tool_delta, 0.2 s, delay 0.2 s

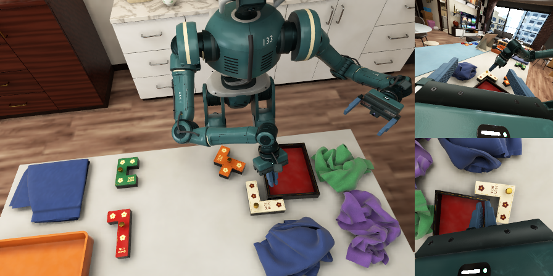R 180 893 432, 16 92 -36, -91 0 -40, 7. L 464 707 550, -78 7 -63, -63 2 78, 110. Base. Camera 1785, -5 81 58, 100 6 0

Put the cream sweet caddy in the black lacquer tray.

R496537514502499494539 L500500500 B500500500
